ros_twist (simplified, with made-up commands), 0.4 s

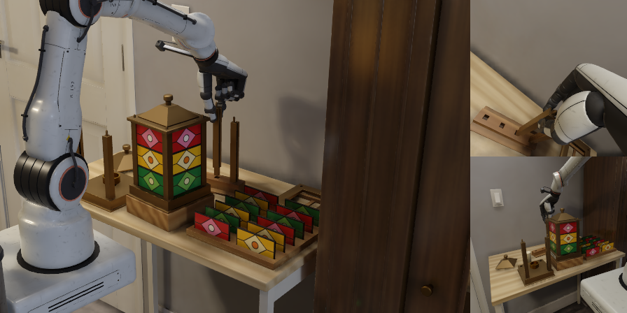R 666 133 223, 2 0 -100, 98 22 2, 2, tips 21 50 176, 22 83 177, 10 62 94, -14 58 83, -30 58 75. Base. Camera -649 -1172 850, 68 63 -38, 69 -73 1

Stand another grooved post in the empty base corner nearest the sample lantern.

twist: {linear: {x: -0.040, y: 0.041, z: 0.024}, angular: {x: -0.01, y: 0.02, z: -0.60}}
gripper: {position: 0.000}
thumb: {thumb_x: 0.000, thumb_y: 0.000, thumb_z: 0.000}
index: {index_x: 0.000, index_y: 0.000, index_z: 0.000}
middle: {middle_x: 0.000, middle_y: 0.003, middle_z: -0.008}
ring: {ring_x: -0.003, ring_y: 0.005, ring_z: -0.005}
little: {little_x: -0.001, little_y: 0.002, little_z: -0.005}
cmd_vel: {linear: {x: 0.000, y: 0.000}, angular: {z: 0.000}}
